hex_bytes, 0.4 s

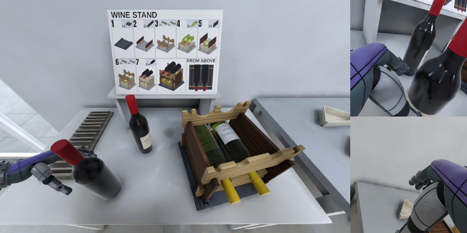R 441 116 215, 22 92 32, 52 -39 76, 96, tips 15 -12 123, 21 106 124, 4 106 125, -13 107 122. L -285 361 145, 77 62 -14, -17 0 -99, 87, tips 15 5 125, 21 -96 127, 4 -99 125, -13 -99 122. Base. Head 0 43. Camera 511, 0 68 73, 100 0 0

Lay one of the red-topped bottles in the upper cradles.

800800800800800800000800800800800800800800800800800800800802804A358008008002838017BF8047FB7D17F78018508008018517FF800800800800800
